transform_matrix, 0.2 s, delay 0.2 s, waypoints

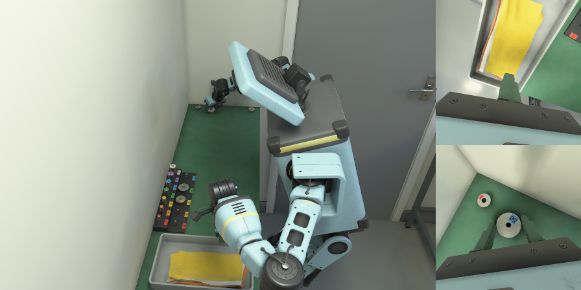R 442 -687 20, 33 -38 -86, -77 -64 -1, 54. L 304 309 152, 0 0 -100, 17 -99 0, 0. Base. Camera 244 1122 1148, 7 -79 -60, -100 -9 0
right matrix: 0.545 -0.770 0.331 0.442 -0.668 -0.638 -0.385 -0.687 0.507 -0.011 -0.862 0.020; gripper: 0.054
left matrix: 0.986 0.165 0.000 0.304 0.165 -0.986 -0.001 0.309 0.000 0.001 -1.000 0.152; gripper: 0.000
base: 0.000 0.000 0.000

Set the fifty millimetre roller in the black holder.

right matrix: 0.546 -0.770 0.330 0.442 -0.667 -0.638 -0.385 -0.687 0.507 -0.011 -0.862 0.028; gripper: 0.039
left matrix: 0.986 0.167 -0.002 0.304 0.167 -0.986 -0.001 0.309 -0.002 0.001 -1.000 0.152
